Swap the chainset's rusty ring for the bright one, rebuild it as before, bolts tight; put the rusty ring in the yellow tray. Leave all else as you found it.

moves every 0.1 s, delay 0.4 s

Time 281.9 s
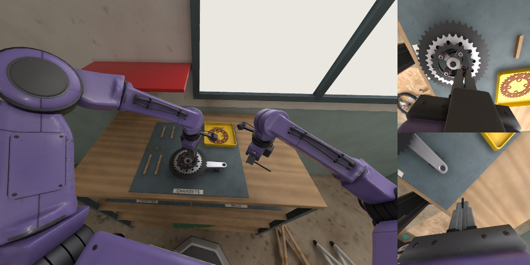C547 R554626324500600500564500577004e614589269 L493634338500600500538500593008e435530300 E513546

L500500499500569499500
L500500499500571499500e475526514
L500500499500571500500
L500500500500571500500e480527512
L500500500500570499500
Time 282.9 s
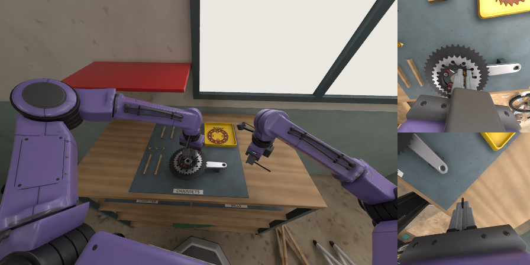C547 R554626324500600500564500577004e614589268 L492635338500600500583500445008e420548309 E513546

L499500500500571500500
L500500500500570500500e492522504
L500500500500570500500
L500500501500570499500
L500500501500571499500e495521503
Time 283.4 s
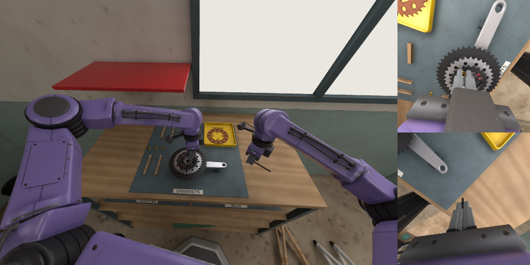C547 R554626324500600500564500577004e614589268 L492635338500600499489499401008e415558311 E513546

L500500501501571499500
L500500501501570499500e496520502
L500500500501570499500
L500500500501570500500e499519502
L500500500501571500500
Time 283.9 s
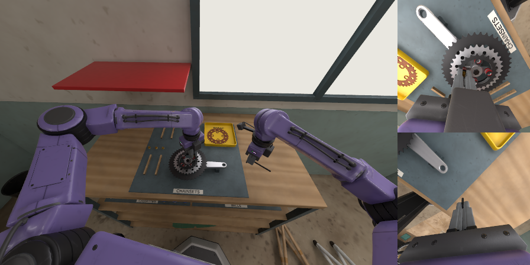C547 R554626324500600500564500577004e614589269 L492635338500600499407500464008e413567313 E513546

L500500500500571500500e498519501
L500500500500571500500
L500500500500566500500e500518501
L500500500500546499500
L500500500500523499500
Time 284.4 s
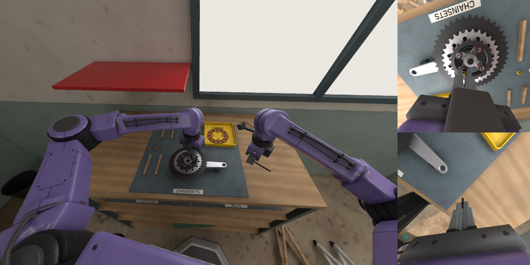C547 R554626324500600500564500577004e614589269 L493635338500600500425500566008e412575314 E513546

hold
hold
hold
L500500500500475500510
L499500500500450500507e501488500
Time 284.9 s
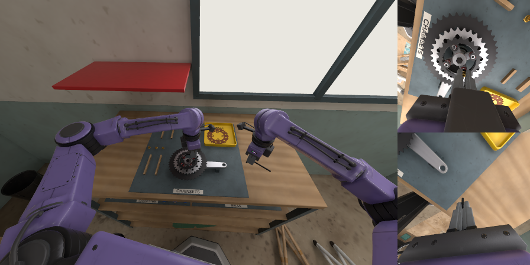C547 R554626324500600500564500577004e614589269 L493635338501600500478500598008e412580314 E513546

L499500500500433501500
L500500499500429500500
L500500499500427500500e502482499
L500500499500427500500
L500500500499427500500e503484499
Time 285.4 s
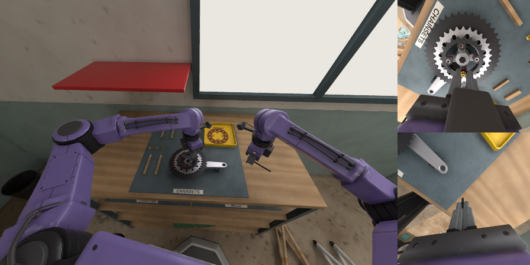C547 R554626324500600500564500577004e614589268 L492635338500600500436500577015e412576314 E513546

L500499501499427500500
L500499500500427500500e503482498
L500499500500428500500
L500500499500428500500e504482497
L500500500499427500500
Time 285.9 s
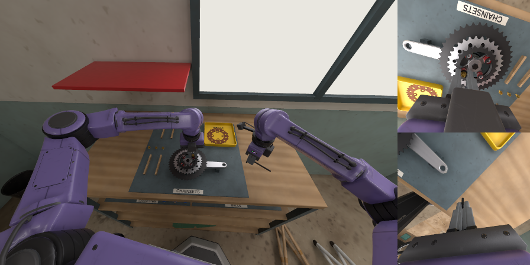C547 R554626324500600500564500577004e614589269 L493635338500600500403500475015e413568313 E513546

L500500500499427500500e507481497
L500499500499427500500
L500500500500428501500e510479496
L500500500500428501500
L500500500500428500500e510478494
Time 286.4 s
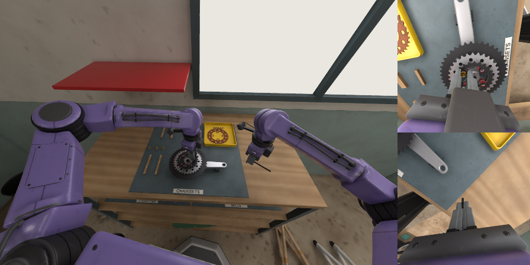C547 R554626324500600500564500577004e614589269 L493635338501600500481500402015e415559312 E513546

L500499500500427500500
L500499499500427500500e512477492
L500499500500427500500
L500500500500428500500e516477490
L500500500499428500500
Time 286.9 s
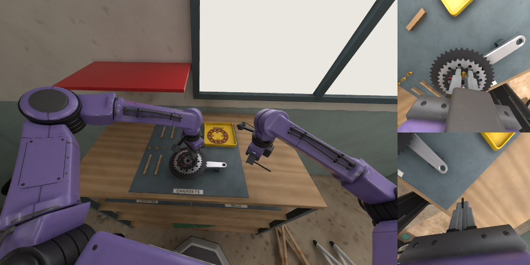C547 R554626324500600500564500577004e614589269 L492635338500600500580500440015e420549309 E513546

L500500500499428500500e520476488
L500499500500427500500e522476487
L499499500500427500500
L500500499500431500500e525478485
L500500500500453500500
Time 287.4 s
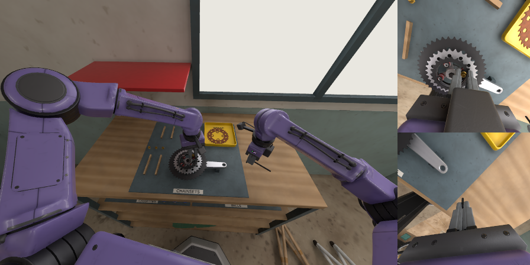C547 R554626324500600500564500577004e614589269 L493635338500600499593500536015e426540306 E513546

L500500500500477500485
hold
L499499500500505500500
L499500500500526500500
L499500500500548500500e480516511
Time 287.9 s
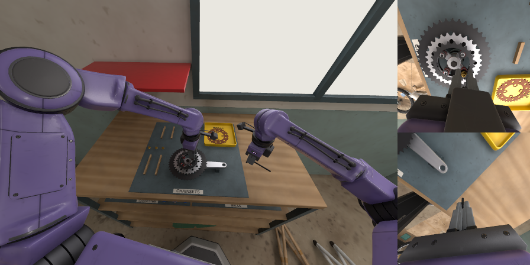C547 R554626324500600500564500577004e614589269 L492635338500600500522500597009e436530300 E513546

L499500500500564500500
L500500500500570500500e473525515
L500500500500572500500
L500500500500572499500e476527514
L500500500500573499500
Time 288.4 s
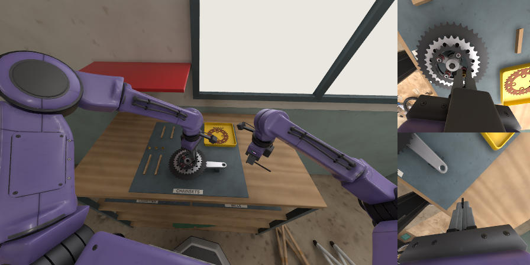C547 R554626324500600500564500577004e614589269 L492635338500600499564500577009e431534302 E513546

L500500500500573499500e480526510
L500500500500573499500
L500500500500572500500e485526508
L500500500501572500500
L500500500500572499500e488526507
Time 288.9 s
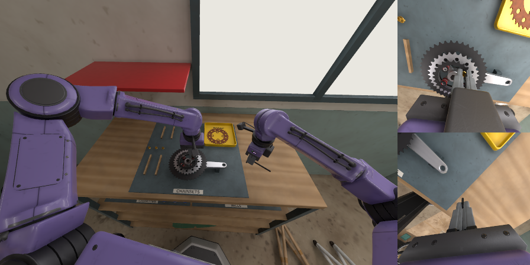C547 R554626324500600500564500577004e614589268 L492635338500600499597500475009e422545308 E513546

L500500500500573499500
L500500500500573500500e491523505
L500500500501573500500
L500500500500572500500e494522504
L500500500500572499500
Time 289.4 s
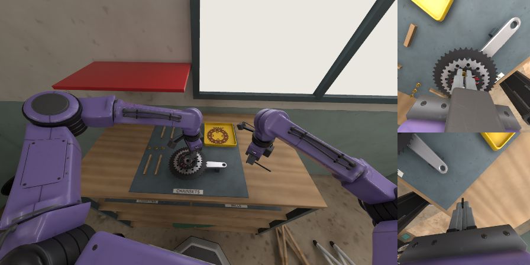C547 R554626324500600500564500577004e614589268 L492635338500600499520499402009e416556311 E513546

L500500500500572499500
L500500500500573499500e495519502
L500500500501573499500
L500500500501573499500e497521502
L500500500501573499500
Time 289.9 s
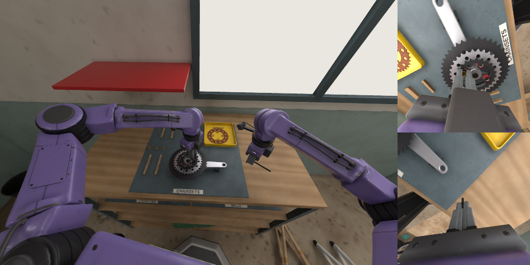C547 R554626324500600500564500577004e614589268 L492635338500600499420500439009e414565313 E513546

L500500500500572500500e497519501
L500500500500572500500
L500500500500572500500e499520501
L499500500500569499500
L499500500500548499500
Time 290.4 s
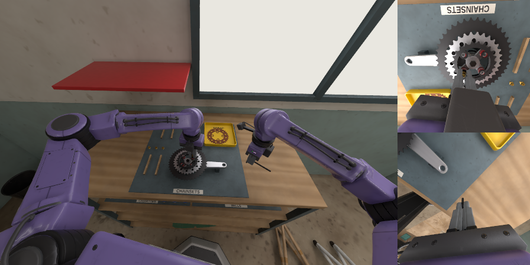C547 R554626324500600500564500577004e614589268 L493635338500600500411500546009e412573314 E513546

L499500500500524500500
hold
hold
hold
L499500500500475500510e501494500
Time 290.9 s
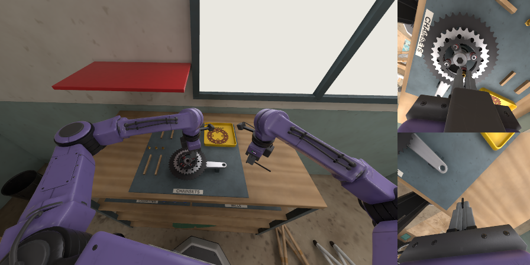C547 R554626324500600500564500577004e614589269 L492635338501600499477501597009e412580314 E513546

L499500500500450500507e501489500
L500500500500433501500
L500499499500429501500e502484500
L501499499500428500500
L500500499500428500500
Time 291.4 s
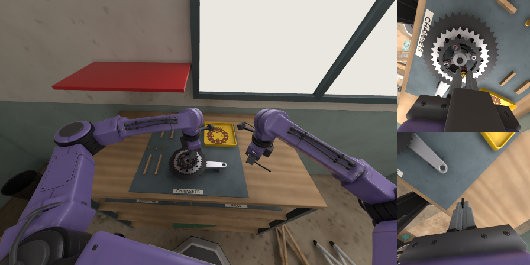C547 R554626324500600500564500577004e614589269 L492635338501600499454501589015e412578314 E513546

L500500500500428500500e503483499
L500500500500428500500
L500499500500428500500
L500499500499429500500e505481498
L500499500499429500500
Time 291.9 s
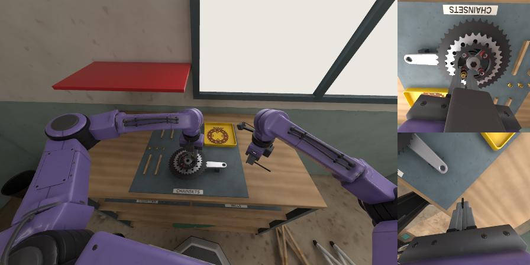C547 R554626324500600500564500577004e614589269 L492635338500600500400500499016e413570313 E513546

L500500500499429500500e505482497
L499500501500428501500
L500500500500428501500e508481497
L500499500500428500500
L500500499500428500500e507480495
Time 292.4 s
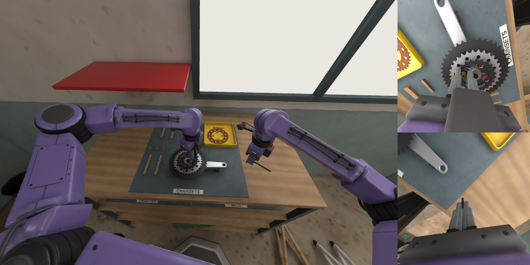C547 R554626324500600500564500577004e614589269 L493635338501600500456500410016e414561312 E513546

L500500499500429500500
L500500500499429500500e511478494
L500499500499429500500
L500499500500428500500e513477492
L500500500500428500500
